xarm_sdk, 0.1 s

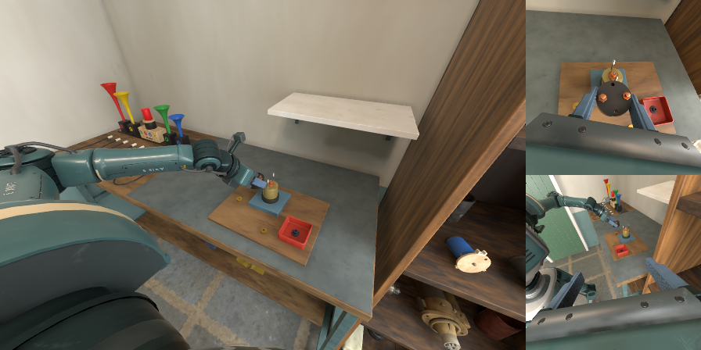R 384 -227 356, 13 89 -43, 99 -11 7, 110. L 498 339 158, 69 -16 -71, -22 -98 0, 53. Base. Head 34 36. Camera 102 48 537, 67 45 -59, 55 -83 0
right.set_servo_cartesian([383.7, -226.7, 356.4, 171.2, -64.2, 91.4])
right.set_gripper_position(850)
left.set_servo_cartesian([498.2, 339.1, 158.3, 179.9, -44.7, -12.6])
left.set_gripper_position(413)
base.move(0.0, 0.0, 0.0)
head.move(33.6, 36.2)

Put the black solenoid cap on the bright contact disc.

right.set_servo_cartesian([383.6, -226.6, 356.4, 171.1, -64.2, 91.4])
left.set_servo_cartesian([511.0, 337.9, 159.3, 180.0, -44.9, -12.6])
left.set_gripper_position(339)
